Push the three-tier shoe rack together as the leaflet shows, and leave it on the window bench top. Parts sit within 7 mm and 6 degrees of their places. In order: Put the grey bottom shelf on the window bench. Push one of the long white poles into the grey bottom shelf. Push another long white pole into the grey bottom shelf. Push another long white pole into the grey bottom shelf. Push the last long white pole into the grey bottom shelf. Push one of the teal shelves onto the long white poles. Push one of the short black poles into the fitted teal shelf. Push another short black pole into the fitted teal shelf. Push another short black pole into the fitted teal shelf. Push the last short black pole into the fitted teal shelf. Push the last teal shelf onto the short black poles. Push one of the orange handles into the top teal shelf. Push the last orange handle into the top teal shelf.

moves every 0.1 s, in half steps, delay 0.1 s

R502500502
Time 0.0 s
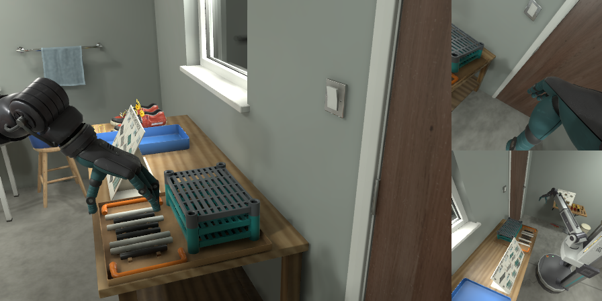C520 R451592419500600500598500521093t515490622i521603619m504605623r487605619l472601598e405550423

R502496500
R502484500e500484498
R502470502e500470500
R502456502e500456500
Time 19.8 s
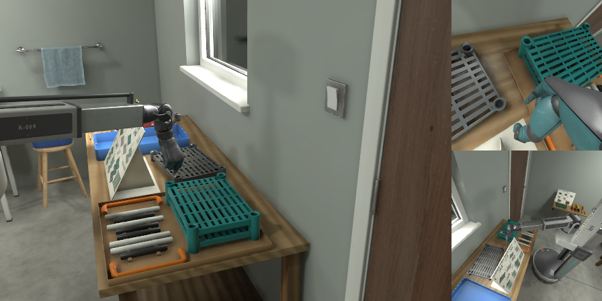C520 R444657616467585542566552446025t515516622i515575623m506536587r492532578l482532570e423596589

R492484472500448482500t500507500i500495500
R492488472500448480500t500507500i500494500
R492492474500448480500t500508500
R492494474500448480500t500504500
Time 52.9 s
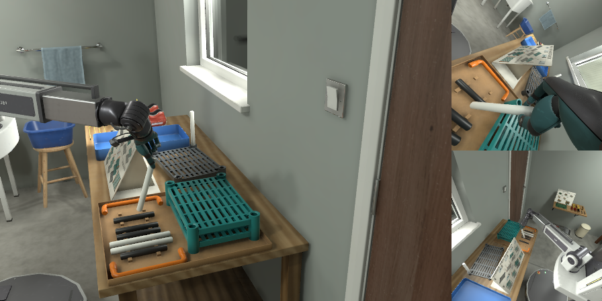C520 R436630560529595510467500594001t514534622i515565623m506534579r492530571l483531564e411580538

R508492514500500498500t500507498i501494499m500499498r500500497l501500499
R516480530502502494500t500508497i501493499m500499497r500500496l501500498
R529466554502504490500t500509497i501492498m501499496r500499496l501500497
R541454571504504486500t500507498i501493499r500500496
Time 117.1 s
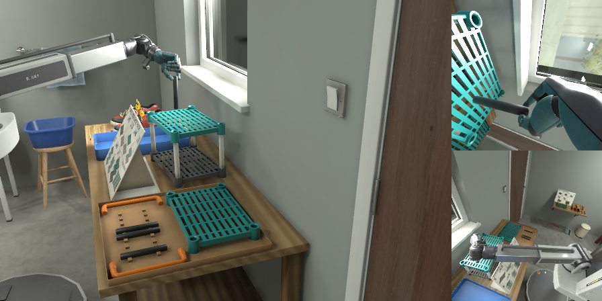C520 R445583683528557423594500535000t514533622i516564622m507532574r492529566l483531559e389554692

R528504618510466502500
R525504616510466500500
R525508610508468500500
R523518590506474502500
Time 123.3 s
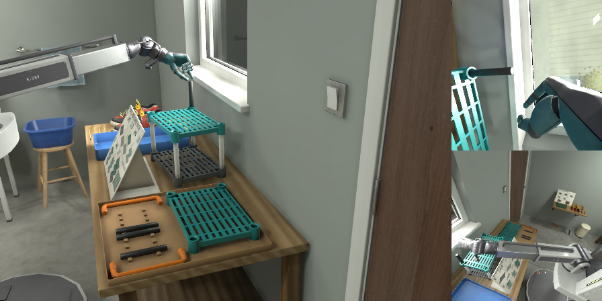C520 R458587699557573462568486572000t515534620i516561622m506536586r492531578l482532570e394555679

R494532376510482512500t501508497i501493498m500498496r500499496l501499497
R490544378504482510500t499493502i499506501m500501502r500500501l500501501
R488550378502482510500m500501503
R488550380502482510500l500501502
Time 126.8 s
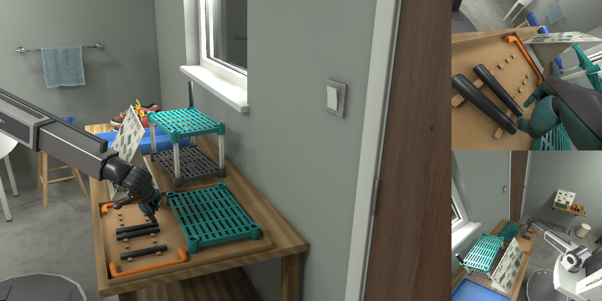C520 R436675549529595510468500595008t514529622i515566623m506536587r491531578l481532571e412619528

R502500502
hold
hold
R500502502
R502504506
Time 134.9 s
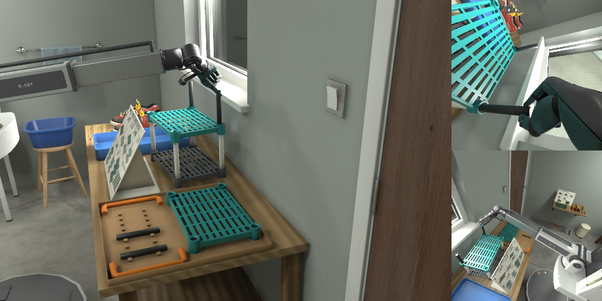C520 R490594652560579514481497598000t514534622i515564623m507533577r492530570l483531563e444556614

R500502500
hold
Ri501495499
Rt502506498i501494499l501500500
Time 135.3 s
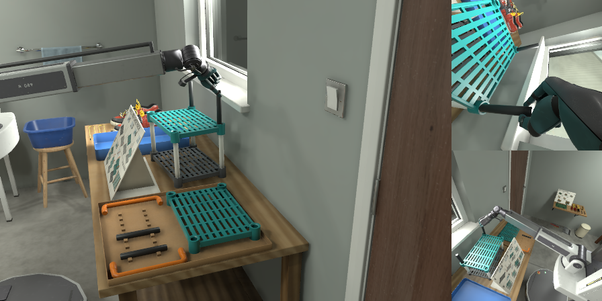C520 R490595652560579514481497598000t513534622i515565623m507533577r492530570l483531563e444556614

Rt502507498i501493499m500500499r500499497
Ri501492499m500500498r500499496l501500498
Rm500500497
R502496498m500500497r500500496l501500498
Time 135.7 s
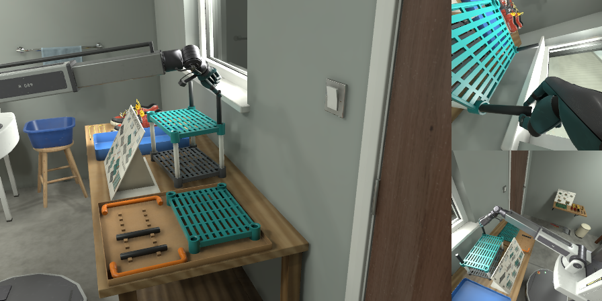C520 R490595652560579514481497598000t513534621i515565623m507533576r492529569l483531562e444556614

R502492498t503508498
R502488498t502507498i501495499
R500484500t501505498i500497499m500500501r499500500l501500502
Rm500500502r500500502l501500503
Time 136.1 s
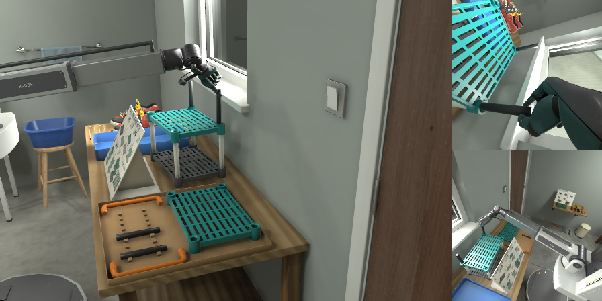C520 R490594652560579514481497598000t515533622i516564622m507533574r492529566l483531559e444555614

Rm500500503
R502500498m500500503r500500502l501501503
hold
hold
hold
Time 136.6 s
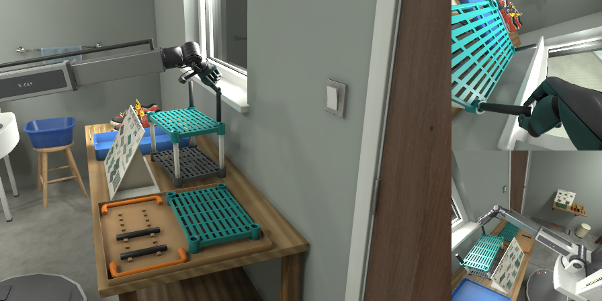C520 R490592652560579514481497598000t515533621i515564623m507533577r492529569l483531562e444554614

R506502500504500494500
R510504500510500490500
R508502498508500492500
hold
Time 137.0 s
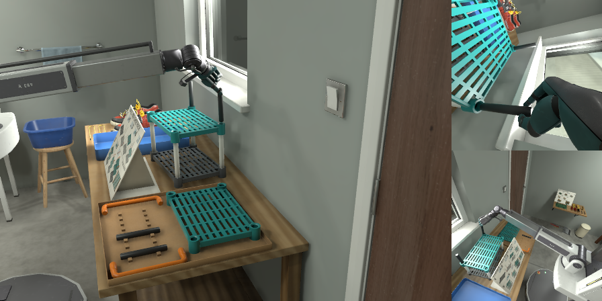C520 R491593652563575517480494598000t515533621i515564623m507533577r492529570l483531563e444556613

hold
R500500500
hold
hold
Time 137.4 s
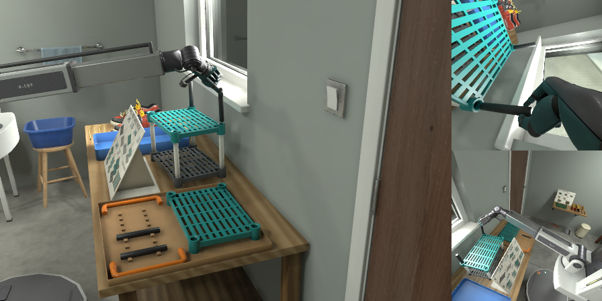C520 R492593652564575517480494598000t515533621i515564623m507533577r492529570l483531563e444557612

hold
R496502496
R494504496
R496508496
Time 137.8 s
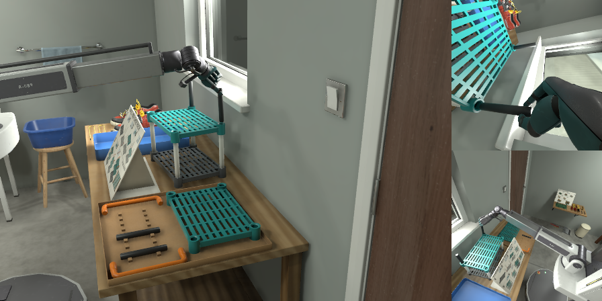C520 R491593652564575517480494598000t515533621i515564623m507533577r492529570l483531563e443557612

R500512498
R502518498
R500520500
hold
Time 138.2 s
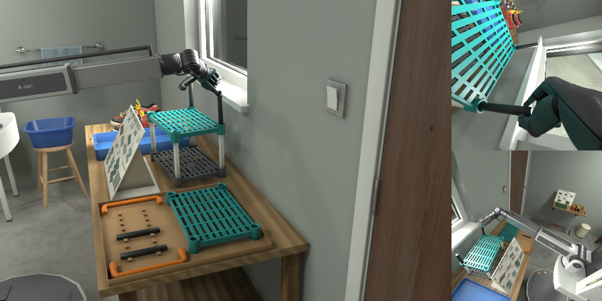C520 R491595651564575518480494598000t515533621i515564623m507533577r492529570l483531563e443559612

R500504498
Rt500505499i501496499l501500501
hold
hold
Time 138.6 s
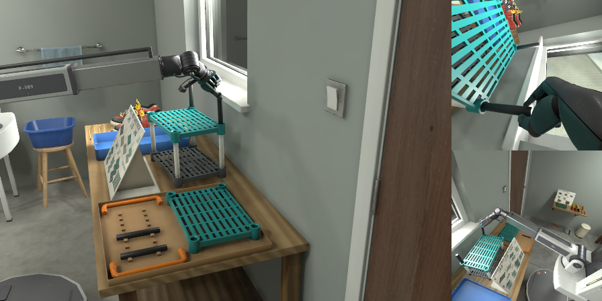C520 R491597651564575518480494598000t515533622i516565623m507533577r492529570l483531563e442561612

hold
hold
R502504502
R504508502t500504499i500497500
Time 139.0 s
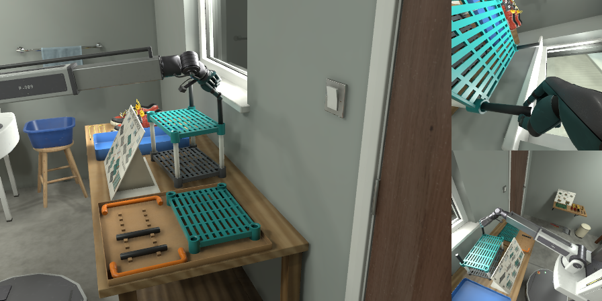C520 R491597651564575517480494598000t514534622i516565622m507533578r492529570l483531563e442561612

R504508502t500501500i500499500l500500501
R502508502t500499500i500500499r500500499l500501500
R502508500i500500499r500500501l501500500
R500506498t500499500i500501500r500500501l501500500
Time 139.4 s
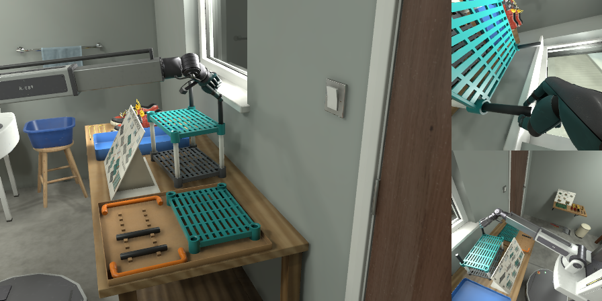C520 R491599652564575517480494598002t514533622i516566623m507533578r492529570l482531563e443562613

R500502498t500499500r500499500
Rt500497500i500503500r500500499
Rt500498500i500502500r500500499
Rt501495500i500503500m500501503r500501503l500500502
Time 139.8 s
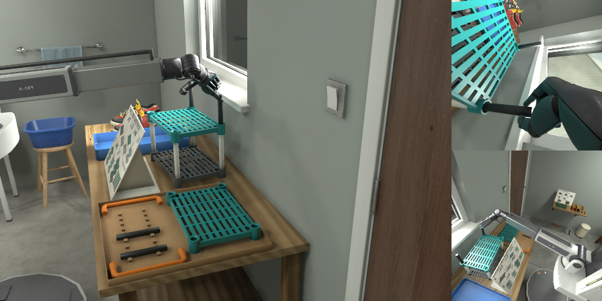C520 R491600652564575517480494598005t514531622i516567623m507533578r492529571l483531563e443563613

Rt501495500m499502507r499502504l500501506
Rm499502507r499502505
Ri499501500r499501503l500501506
R500496498i499500500m500501503r500500502l500501502
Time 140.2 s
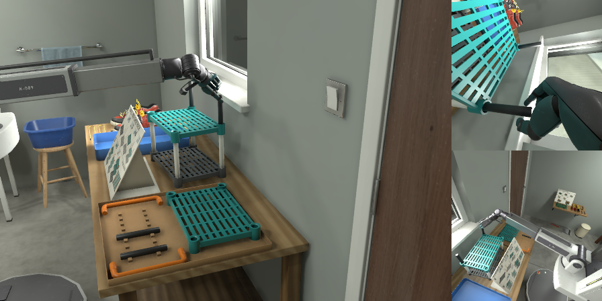C520 R491600652564575517480494598012t515526622i516570623m506535584r492531576l482531567e443563613

R500486498m500501502r500500502l500501502
R498476498l500501502
R490468496504504500500m500501501
R476474488506506502500t500503500
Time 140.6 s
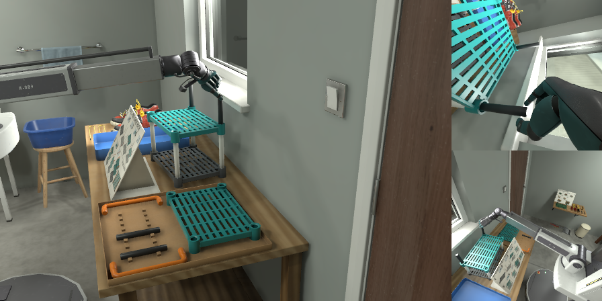C520 R491597652564575518480494598013t515525622i515570623m506536586r492531578l482532569e443561613

R458498471508508502500t500504500i500498500
R445524451510508504500
R443544429506506504500i500497500
R449554411502502504500t500502500i501500500
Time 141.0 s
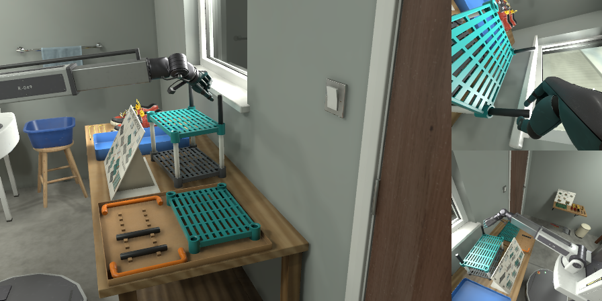C520 R481598644564575518486487598008t515529622i515568623m506536587r492531579l482532570e433562607

R453554405500498504500t501510497i501491499m500499498r500499497l501500499
R455556403498498506500t500499500i500499500m500500501r500500499l500500501
R455556401t500504499i500497500m500499500l501500500
R455556399498498506500t500495501i500503500m500500501l500500501
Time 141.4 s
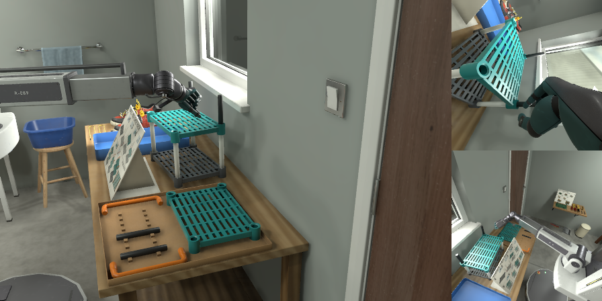C520 R470610624562577519487487598002t515533621i516564622m506536586r492531578l482532570e422571589

R455556399496498506500
R455558401496498506500t500496501
R455558401496498506500
R459558401496496508500
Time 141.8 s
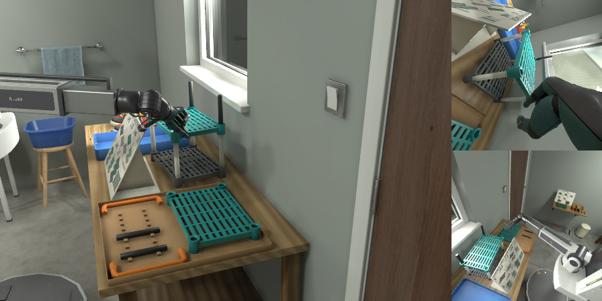C520 R461620605559578518486488598006t515530622i516566623m506536587r492531578l482532570e414581571

R465564402492494510500
R469568402490492514500
R473572404490490516500
R475572404488490516500
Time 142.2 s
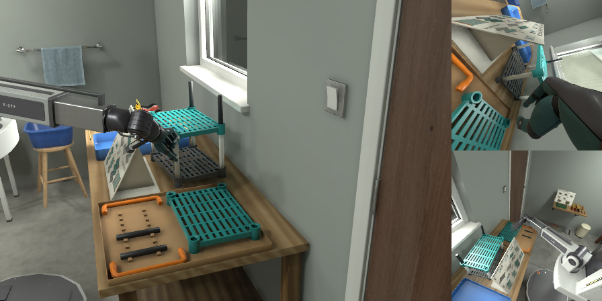C520 R451635581552584518482491598007t515529622i516566623m506536587r492531578l482532570e410590554

R477574404488488516500
R477574404488488518500
R475576404488490518500
R475574406488490516500
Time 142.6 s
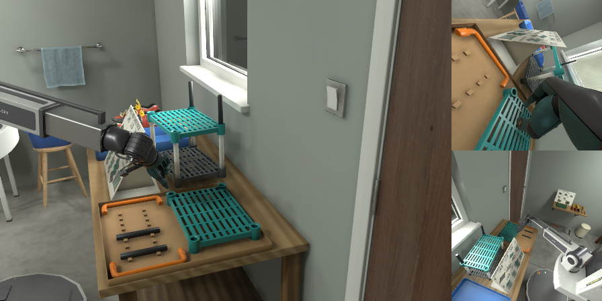C520 R445652561541590515474495597007t515529622i516566623m506536587r492531578l482532570e412600538

R479572412488490514500
R483572424488492514500
R487570448492494510500
R494560470496496506500
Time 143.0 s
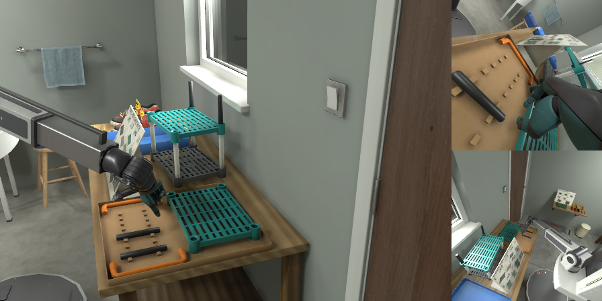C520 R440665545532594512469499595007t515529622i516566623m506536587r492531578l482532570e414611524

R498544490
R502526498
hold
hold
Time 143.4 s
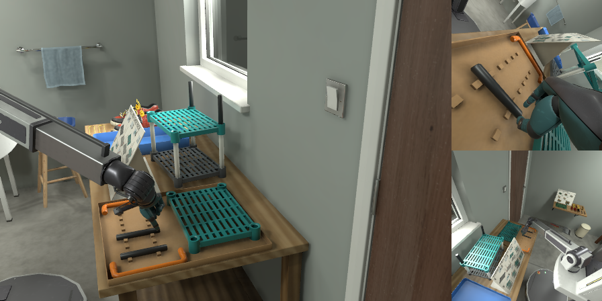C520 R439675541529595511467499594007t515529622i516566623m506536587r492531578l482532570e416619521

R500500502
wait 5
R502500502
hold
hold
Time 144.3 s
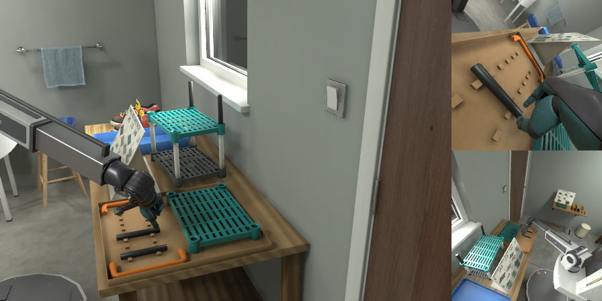C520 R439676541529595511467500594007t515529622i516566623m506536587r492531578l482532570e416620521

R502502504498500500500
R502508506
R500514504
R500518502500500502500
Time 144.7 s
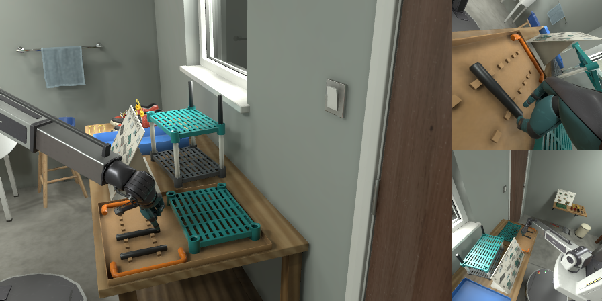C520 R439677542529595510467501594007t515529622i516566623m506536587r492531578l482532570e416620522

R502518500
R502518500
R500514500
R500510502
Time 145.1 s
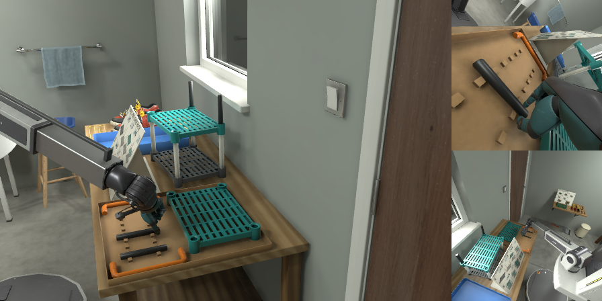C520 R439680542529595510467500594007t515529622i516566623m506536587r492531578l482532570e416623522

hold
Rt500504500i500496499
Rt500506500i500495499
Rt501506500i500497499
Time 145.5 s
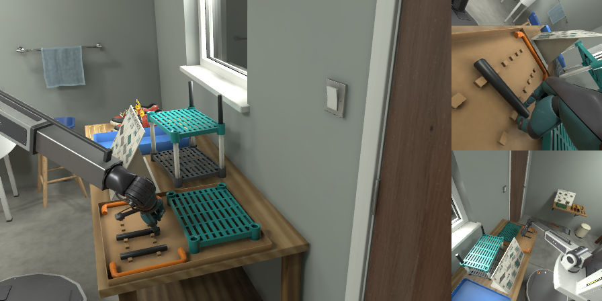C520 R439681542529595510467500594007t514529622i516565623m506536587r492531578l482532570e416624522

Rt501502500i499505501
Rt502504498i500501500m500500498r500499498l501500499
Rm500499496r500499496l501500497
R502500502t501504499m500498496
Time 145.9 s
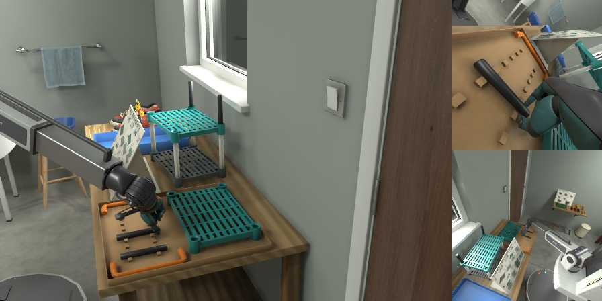C520 R439681542529595509467501594004t514531622i515565623m506536586r492531577l482532570e416624522

R502494502m500498496r500499496l501500497
R502476500i500499500m500499496r500499496
R500454500l501500498
R500436500i500498500
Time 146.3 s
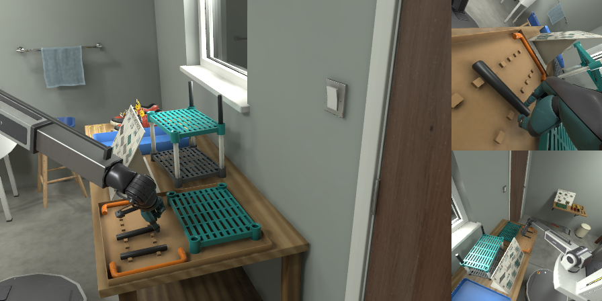C520 R439678542529595510467500594002t515533622i515566622m506534581r492530573l482532566e416622522

R500424502i500497500r500500498
R500418502
R500414500
R502418500t500504499i500496499
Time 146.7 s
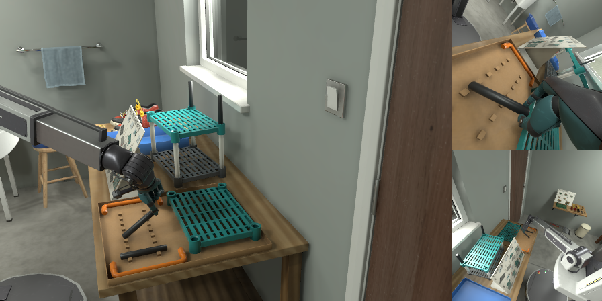C520 R439661542529595510467500594002t515533622i515565623m506534580r492530572l483532564e415608523

R502420500
R502432502
R502452500
R502472500
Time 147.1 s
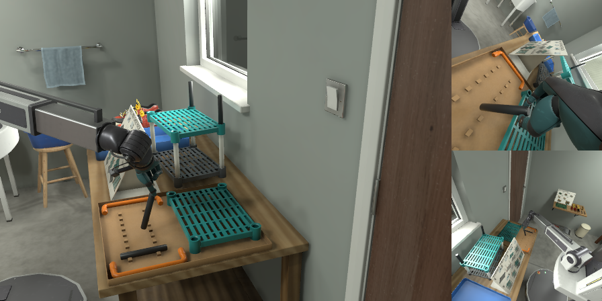C520 R439645542529595510467500594001t514533622i515565622m506534580r492530572l483532564e415594523

hold
hold
hold
hold
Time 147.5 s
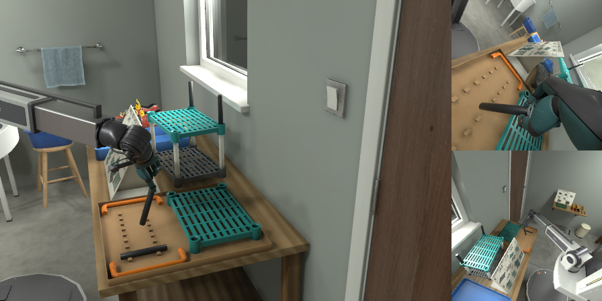C520 R439643542529595510467500594001t514533622i515565622m506534580r492530572l483532564e415591523

hold
R500492518502500498500t501507498i501493499m500499498r500500498l501500499
R498484538502498496500m500499496r500499496l501499498
R497472568504496492500m500499496l501499497
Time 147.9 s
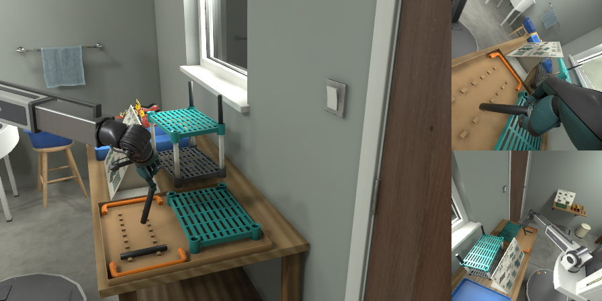C520 R439642543529595510467500594001t514533622i515565622m506534580r492530572l483532564e415590524

R495462592506494490500t500505499i501495499r500500496
R493456606508492490500t500504499i501496499r499500498l501500500
R493452614510492488500m500500501r499501500
R495450614510492486500l500501502
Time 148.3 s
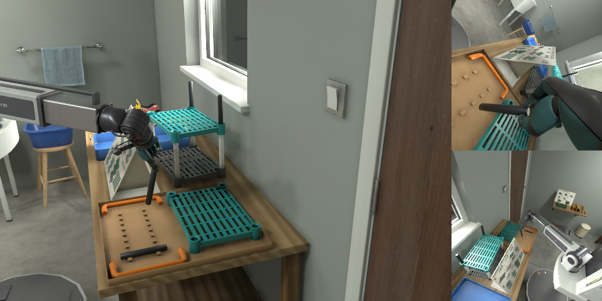C520 R438633564536592516462499593001t514533622i516564622m507533576r492529568l483531561e411585538

R495452614510492488500t500506498i500495499
R493452616510494488500i500494499r500500498l501500501
R491452614510494488500t501507498i501493499m500500498r500500497l501500499
R487450614508494488500t501507498m500500497r500500496l501500498
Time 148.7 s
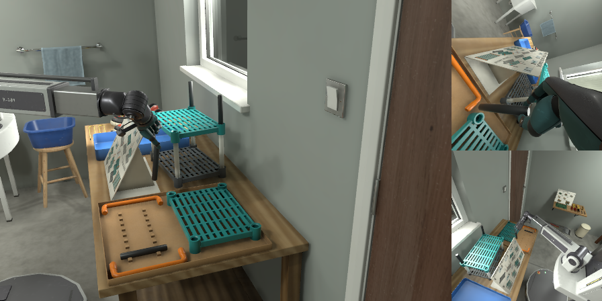C520 R436622590543587523458497591000t514534622i515565622m507533577r492530569l482531562e406578557

R481450610508496488500
R475448612508498490500m500499498r500500497l501500499
R471448610508500490500r500500497
R469448610508500490500
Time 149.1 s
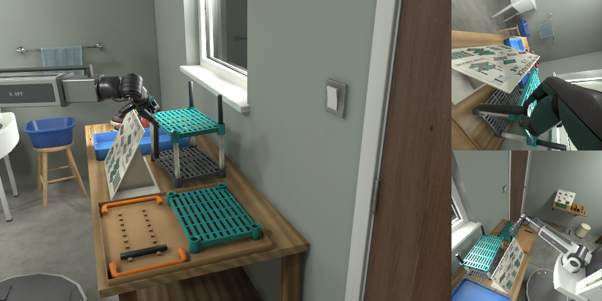C520 R433612611549583528455496589000t514534622i516564623m507533574r492530567l482531560e399571576

R467448608506500490500
R467446610506500490500
R469448610506500490500
R471452608506500492500
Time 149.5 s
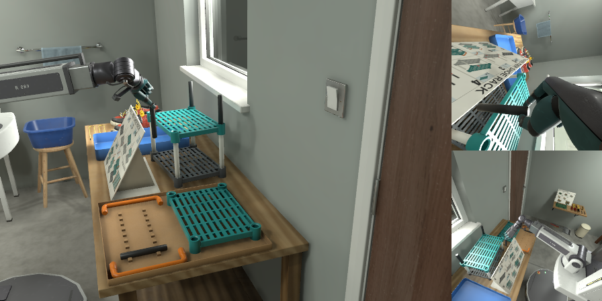C520 R425599638556577531455497589000t514534622i516564623m507532574r492530566l483531559e389563595

R471454612506500494500
R473462614504504496500
R476470618502508498500
R478476622500508500500
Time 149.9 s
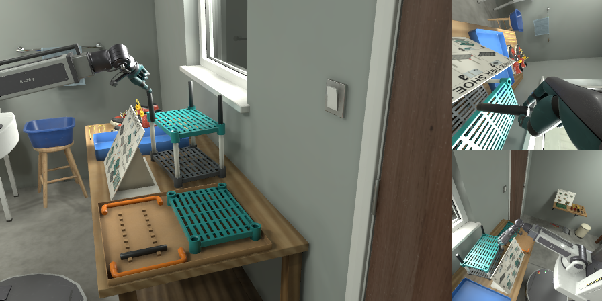C520 R418590663559574531457497590000t514534622i516564623m507532574r492530566l483531559e381557614

R478480622500508502500
R480482620500510502500t502507498i500493499m500500499l501500500
R479486616498510502500
R485500596500508502500
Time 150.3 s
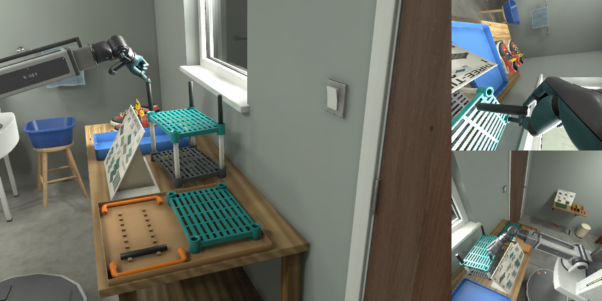C520 R413586689560576525464498593000t514534622i516564623m507532573r492530566l483531559e375552636

R491514566500504502500
R496522536
R500522512
R502514500502502500500i501495499
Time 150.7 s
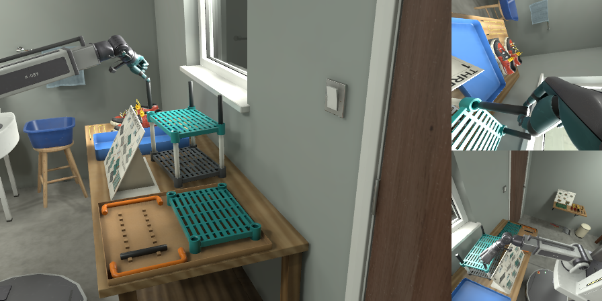C520 R411589702560576523467498594000t515533622i515564622m507532573r492530566l483531559e373553650

Rt500505499i500497500m500500502r499500501l501500502
Rm500501503r499500502l501500503
Rt500504499m500501504r499500503l501500504
Rm500501503
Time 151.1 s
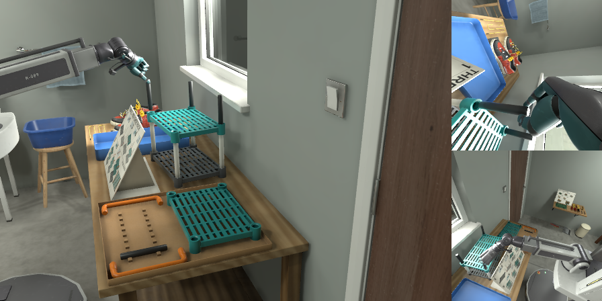C520 R411590702561576523467497594000t515533622i515565623m507533574r492530567l483531560e372555651

hold
hold
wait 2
R504500496
hold
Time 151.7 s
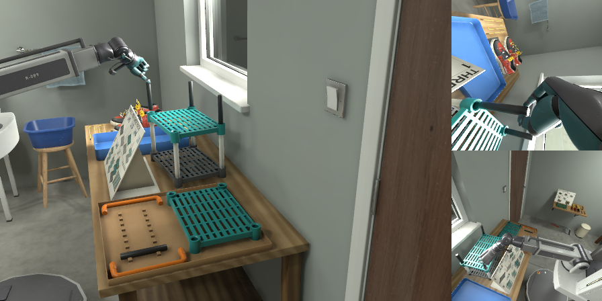C520 R411590702560576523467497594001t515533622i515564623m507534577r492530569l483530562e373555651

hold
hold
R502502496
R502506494
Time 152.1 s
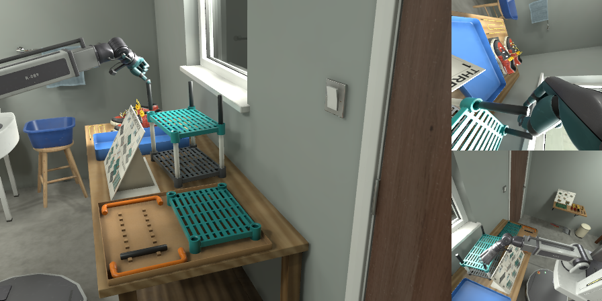C520 R411590701560576523467497594001t515533622i515564623m507534577r492530569l483530562e373555650

R502508494
R502510496
R502516498
R504520498
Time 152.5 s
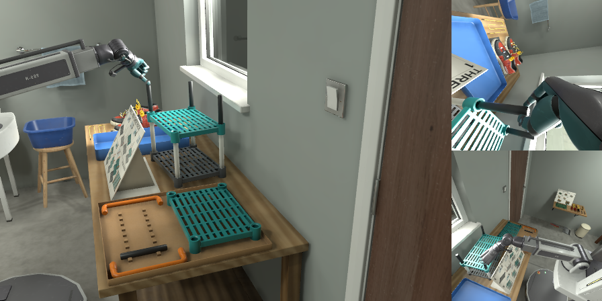C520 R411592701560576523467497594001t515533622i515564623m507534577r492530569l483530562e373556650

R502514498
R502504498
hold
hold
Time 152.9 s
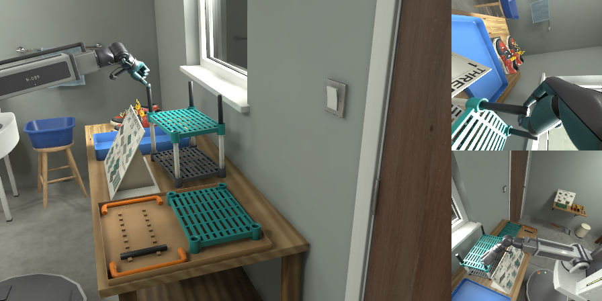C520 R411595701561576523467497594001t515533622i515564623m507534577r492530569l483530562e373559650

hold
R502504498
R502508496t500504499i501497500m500500501r500500501
R504510496t500501500i500499500r500500501l500500501
R504508496t500499500i500501500m500500499r500500499l500500499
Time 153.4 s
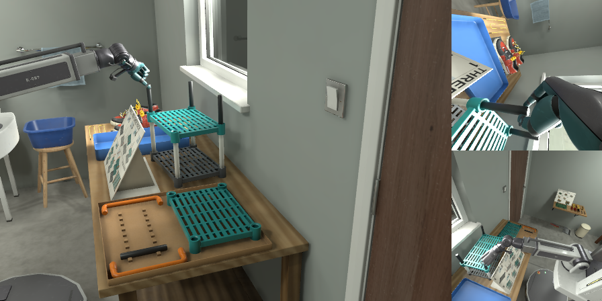C520 R411596701560576523467497594001t515533622i515565623m507534577r492530570l483530562e373559650

R502506498m500500499r500500499l500500499
R502506498t500499500i500501500
Rt500499500i500501500
Rt500497500i499503500l500500501
